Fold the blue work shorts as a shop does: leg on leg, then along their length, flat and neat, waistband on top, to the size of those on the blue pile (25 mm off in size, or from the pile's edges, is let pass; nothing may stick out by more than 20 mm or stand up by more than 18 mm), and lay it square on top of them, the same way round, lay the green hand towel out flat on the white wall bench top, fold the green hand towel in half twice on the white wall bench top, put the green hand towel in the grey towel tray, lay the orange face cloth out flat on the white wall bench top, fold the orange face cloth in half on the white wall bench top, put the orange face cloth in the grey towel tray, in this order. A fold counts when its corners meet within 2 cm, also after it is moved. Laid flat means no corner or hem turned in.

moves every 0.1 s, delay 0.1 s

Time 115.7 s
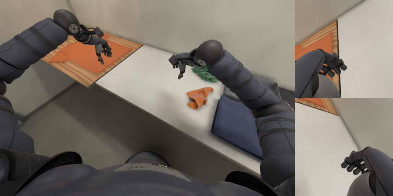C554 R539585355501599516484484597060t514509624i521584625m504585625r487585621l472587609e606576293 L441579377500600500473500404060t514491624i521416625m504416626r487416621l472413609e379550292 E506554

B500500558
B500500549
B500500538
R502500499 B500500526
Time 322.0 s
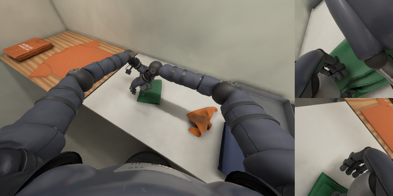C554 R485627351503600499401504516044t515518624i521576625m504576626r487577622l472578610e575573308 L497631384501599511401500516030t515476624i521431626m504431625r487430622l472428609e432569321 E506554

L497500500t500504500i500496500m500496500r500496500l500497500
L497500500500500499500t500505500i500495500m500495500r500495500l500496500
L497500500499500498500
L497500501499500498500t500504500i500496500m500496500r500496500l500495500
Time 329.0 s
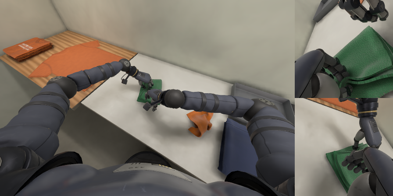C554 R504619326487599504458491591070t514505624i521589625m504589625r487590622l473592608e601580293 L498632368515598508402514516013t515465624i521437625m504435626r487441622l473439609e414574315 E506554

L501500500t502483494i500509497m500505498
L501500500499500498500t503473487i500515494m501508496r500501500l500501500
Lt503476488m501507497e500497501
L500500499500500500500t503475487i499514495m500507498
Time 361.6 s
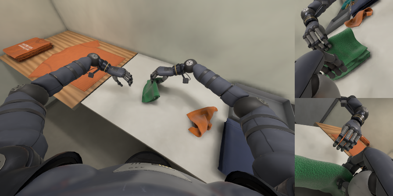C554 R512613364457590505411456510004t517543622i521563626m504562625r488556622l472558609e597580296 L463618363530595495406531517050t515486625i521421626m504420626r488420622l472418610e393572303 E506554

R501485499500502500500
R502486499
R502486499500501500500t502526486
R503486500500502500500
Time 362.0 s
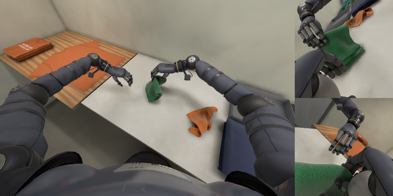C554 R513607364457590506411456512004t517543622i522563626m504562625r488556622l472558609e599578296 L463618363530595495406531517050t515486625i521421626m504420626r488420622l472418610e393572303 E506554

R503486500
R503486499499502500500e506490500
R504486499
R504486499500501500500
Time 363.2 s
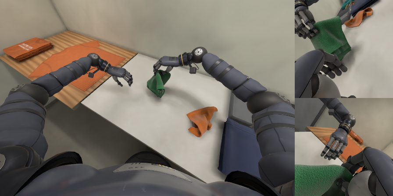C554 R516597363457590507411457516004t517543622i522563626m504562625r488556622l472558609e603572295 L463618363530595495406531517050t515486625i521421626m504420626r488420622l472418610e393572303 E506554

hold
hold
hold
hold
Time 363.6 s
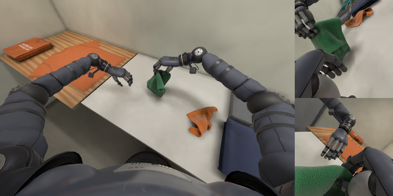C554 R516597363457590507411457516004t517543622i522563626m504562625r488556622l472558609e603572295 L463618363530595495406531517050t515486625i521421626m504420626r488420622l472418610e393572303 E506554

hold
hold
hold
hold
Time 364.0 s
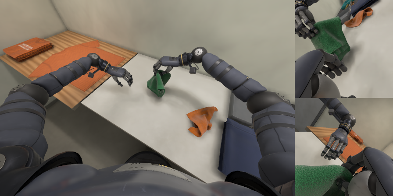C554 R516597363457590507411457516004t517543622i522563626m504562625r488556622l472558609e603572295 L463618363530595495406531517050t515486625i521421626m504420626r488420622l472418610e393572303 E506554

hold
hold
hold
hold
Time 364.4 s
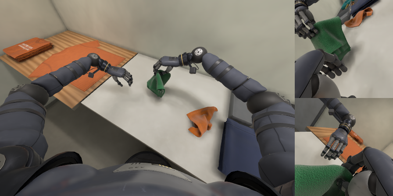C554 R516597363457590507411457516004t517543622i522563626m504562625r488556622l472558609e603572295 L463618363530595495406531517050t515486625i521421626m504420626r488420622l472418610e393572303 E506554

hold
hold
hold
hold
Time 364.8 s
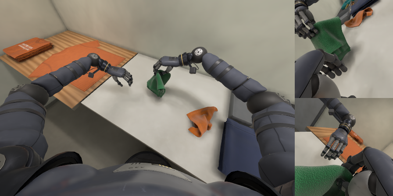C554 R516597363457590507411457516004t517543622i522563626m504562625r488556622l472558609e603572295 L463618363530595495406531517050t515486625i521421626m504420626r488420622l472418610e393572303 E506554

hold
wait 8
R508488501500505500500
R517477502500510499500
R525475502500511498500
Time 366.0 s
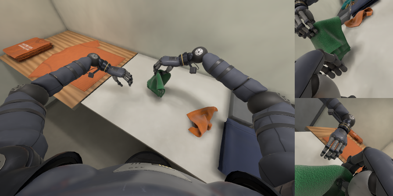C554 R518594364458590509412457521004t517543622i522563626m504562625r488556622l472558609e607570293 L463618363530595495406531516050t515486625i521421626m504420626r488420622l472418610e393572302 E506554

R529480500499510498500e521484486
R533484499499509499500e522484484
R533487499500508499500
R529490499500509499500
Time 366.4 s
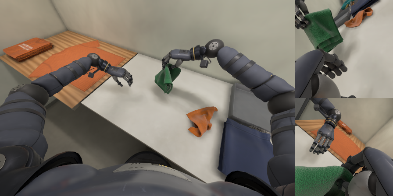C554 R531586364462591515415459534004t517543622i522562626m504562625r488556622l472558609e616563286 L463618363530595495406531517050t515486625i521421626m504420626r488420622l472418610e393572303 E506554

R526491498499511499500
R527493498499513499500
R529494498499513499500
R532494497499513499500
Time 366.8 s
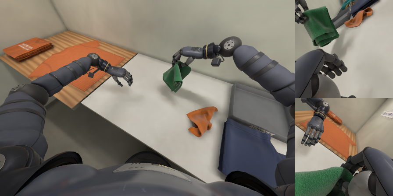C554 R543582364466592520422461548004t516543622i522562626m505562625r488556622l472558609e623560278 L463618363530595495406531517050t515486625i521421626m504420626r488420622l472418610e393571303 E506554

R535494496499512499500l501499500
R536495496499512499500e515489477
R535495497499511499500
R535494496500511499500
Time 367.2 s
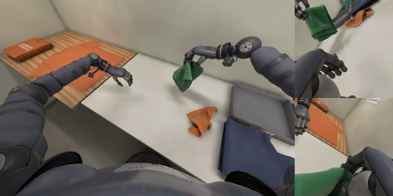C554 R558580363471593524431462562004t516543622i522562626m505562625r488557622l473557609e629556269 L463618363530595495406531517050t515486625i521421626m504420626r488420622l472418610e393572303 E506554

R535495496499510499500
R536496496499510499500
R536497496499510499500r500498500
R535497496500510499500t504527486
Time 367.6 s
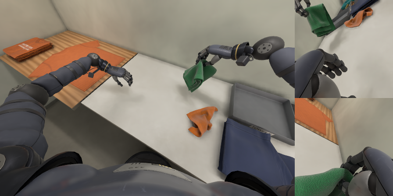C554 R574578361477593527441464572004t516543622i522562626m505562625r488557622l473557609e634554259 L463618363530595495406531517050t515486625i521421626m504420626r488420622l472418610e393571303 E506554

R535496496500510499500
R535496495499511499500
R535497495499511499500m500489495
R535498495499511499500
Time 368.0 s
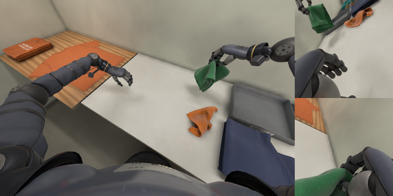C554 R590577360482594530453465581004t515543622i522562626m505562626r488556622l473557609e636553251 L463618363530595495406531517050t515486625i521421626m504420626r488420622l472418610e393571303 E506554

R533499495499510499500
R521499497500506499500
R507499499500503500500
R500500500500501500500
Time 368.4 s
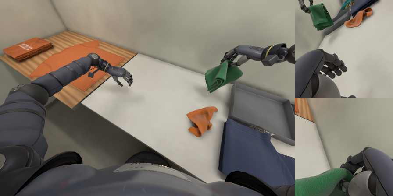C554 R601576358486594531462466586004t515543622i522562626m504562626r488557622l473557609e637552247 L463618363530595495406531517050t515486625i521421626m504420626r488420622l472418610e393571303 E506554

hold
hold
hold
hold
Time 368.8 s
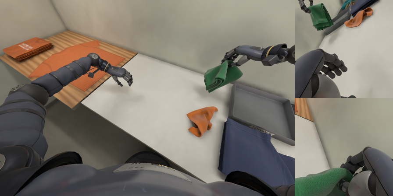C554 R601577358487594531463466586004t515543622i522562626m504562626r488557622l473557609e637552247 L463618363530595495406531517050t515486625i521421626m504420626r488420622l472418610e393571303 E506554

R515499498500505500500
R530499495500509500500
R536499493499511500500
R536499493499511500500
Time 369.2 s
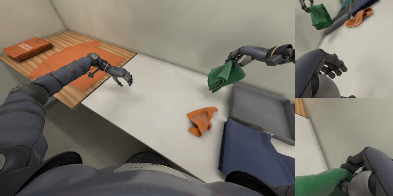C554 R609576357489594532470466589004t515543622i522562626m504562626r488557622l473557609e638552243 L463618363530595495406531517050t515486625i521421626m504420626r488420622l472418610e393571303 E506554

R536499494500510500500
R536500494500510499500
R535500494499510499500
R535500493499510500500
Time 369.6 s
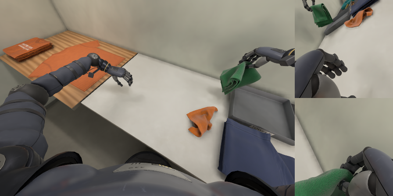C554 R625576354495594532484467593004t515543622i522561626m504562626r488557622l473557609e639551238 L463618363530595495406531517050t515486625i521421626m504420626r488420622l472418610e393571303 E506554

R535499493500510500500
R535499493500511500500
R535499494499511500500
R535499494499511500500
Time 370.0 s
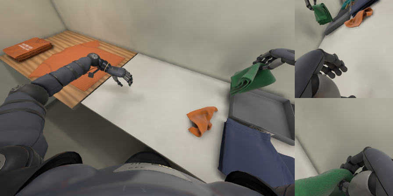C554 R640576351499595532499468595004t514543622i522561626m504562626r488557622l473557609e639550234 L463618363530595495406531517050t515486625i521421626m504420626r488420622l472418610e393571303 E506554

R535499494500511499500
R535500494500512499500
R534500494499513500500
R532500494499513500500
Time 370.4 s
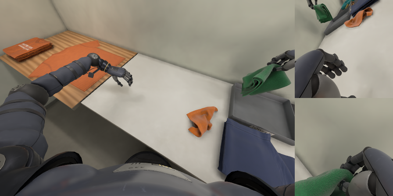C554 R656576349505595531515469594004t514543622i522561626m504562626r488557622l473557609e639550233 L463618363530595495406531517050t515486625i521421626m504420626r488420622l472418610e393571303 E506554

R530499495500512499500
R529500495500511499500
R531501496499509500500m500488495
R534503497499508500500e501499508
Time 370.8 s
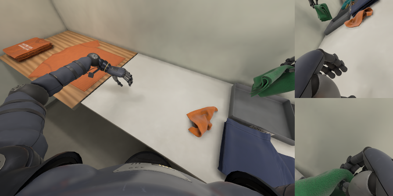C554 R669576347510595529530469590004t514543622i522561626m504562626r488557623l473557609e639550234 L463618363530595495406531517050t515486625i521421626m504420626r488420622l472418610e393571303 E506554

R535506499500508500500i497479492e500499510
R534509500500508500500t506528485e500500512
R531513502499508500500e500503515
R527517503499509500500r500497499e499503516
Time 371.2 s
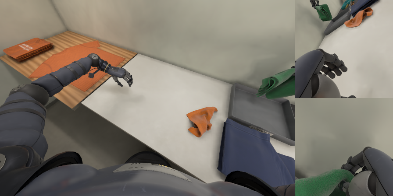C554 R684580346513596527541470586004t512543622i519561626m504562626r488557622l473557609e638551240 L463619363530595495406531517050t515486625i521421626m504420626r488420622l472418610e393572303 E506554

R520524504499507499500i501479491l500499500
R513528504500504499500
R507520502
hold
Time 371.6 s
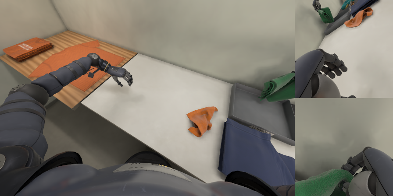C554 R692590348515596525548471583004t513542622i521560626m504562626r487557622l473556609e638553244 L463618363530595495406531517050t515486625i521421626m504420626r488420622l472418610e393571303 E506554

hold
hold
hold
hold
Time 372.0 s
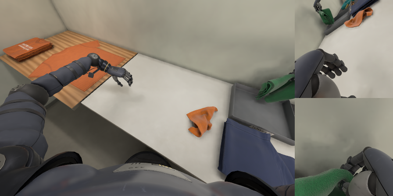C554 R692591348515596525548471583004t513542622i522560626m504562626r487557622l473556609e638553244 L463618363530595495406531517050t515486625i521421626m504420626r488420622l472418610e393572303 E506554

E497500
E480497
E450493
E416488
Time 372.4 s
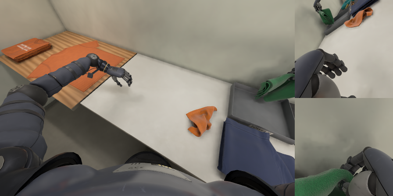C554 R687591356514596526544471585004t513542622i522560626m504562626r487557622l473556609e637553250 L458618361530595496406531513050t515486625i521421626m504420626r488420622l472418610e390572298 E503554

E391485
E383484
E393485
E421489
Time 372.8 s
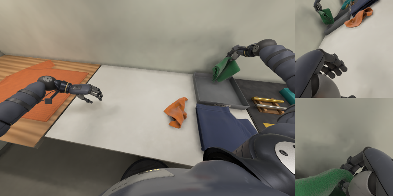C550 R616592423502596529504471596004t513542622i522560626m504562626r487557622l473556609e616554306 L406619330529595510409531471050t515486625i521421626m504420626r488420622l472418610e372573244 E478550

hold
hold
hold
hold
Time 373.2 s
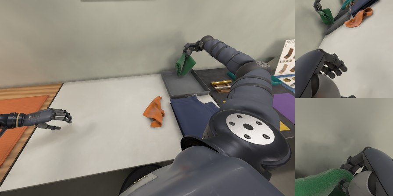C549 R573593443496596529484471594004t513542622i522560626m504562626r487557622l473556609e597555328 L388620308526595516417531453050t515486625i521421626m504420626r488420622l472418610e372573216 E466549

hold
hold
hold
hold
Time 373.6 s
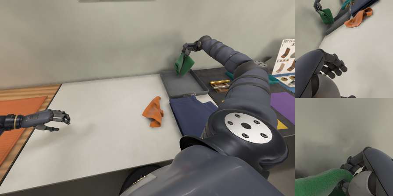C549 R573593443496596529483471594004t513542622i522560626m504562626r487557623l473556609e597555329 L387620307526595516418531452050t515486625i521421626m504420626r488420622l472418610e372573216 E466549

hold
hold
hold
hold
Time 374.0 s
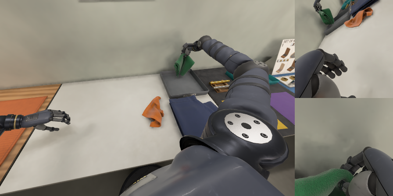C549 R572593443496596529483471594004t513542622i522560626m504562626r487557622l473556609e597555329 L387620307526595516418531452050t515486625i521421626m504420626r488420622l472418610e372573216 E466549

hold
R498505502504501501500
R496510503509501502500
R498511497509500502500
R501509488506499501500
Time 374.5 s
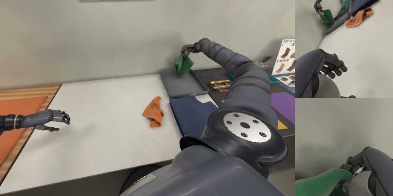C549 R572595444494593536484463592004t513543622i522560626m504562626r487557623l473556609e600555326 L387620307526595516418531452050t515486625i521421626m504420626r488420622l472418610e372573216 E466549

R503507482504500501500
R503505479503500501500
R503504478502500500500
R504505479502500500500
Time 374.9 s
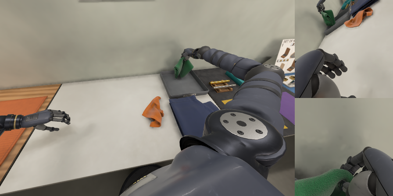C549 R573598437493591542484458589004t513543622i522561626m504562626r487557623l473556609e607553319 L387620307526595516418531452050t515486625i521421626m504420626r488420622l472418610e372573216 E466549

R503507480
R503509480
R503509480499500501500
R503510481
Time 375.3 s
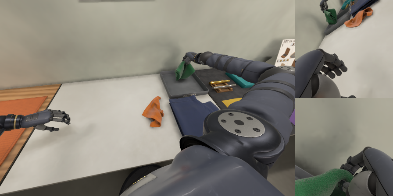C549 R574602428493590543484456589004t513543622i522561626m504562626r487557623l473556609e611551313 L387620307526595516418531452050t515486625i521421626m504420626r488420622l472418610e372573216 E466549

R503512482499500500500
R503512483
R503513483498500500500
R503513484498500500500
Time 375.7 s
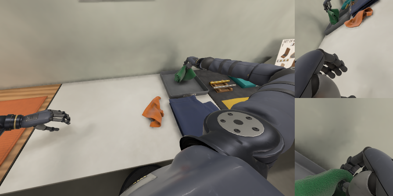C549 R575607420493591542484458589004t513543622i522561626m504562626r487557623l473556609e614549308 L387620307526595516418531452050t515486625i521421626m504420626r488420622l472418610e372573216 E466549

R503514484497500499500
R503515485497500499500
R503516485497500500500
R502516486498500500500
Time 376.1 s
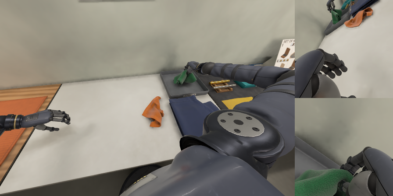C549 R577613413494592538484461591004t513543622i522560626m504562626r487557623l473556609e616548306 L387620307526595516418531452050t515486625i521421626m504420626r488420622l472418610e372573216 E466549

R502516487497500499500
R502516487497500499500
R502518487497500500500
R502518488497500500500
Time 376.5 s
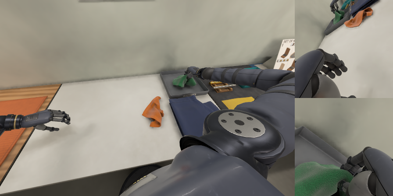C549 R578620407495594535484465592004t513543622i522560626m504562626r487557623l473556609e617548304 L387620307526595516418531452050t515486625i521421626m504420626r488420622l472418610e372573216 E466549

R502518489497500499500
R502518490497500499500
R501519490497500500500
R501518491497501500500
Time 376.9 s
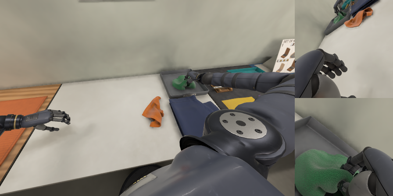C549 R579628403495595530483469594004t513542622i522560626m504562626r487557623l473556609e617549304 L387620307526595516418531452050t515486625i521421626m504420626r488420622l472418610e372573216 E466549

R501512495
hold
hold
hold
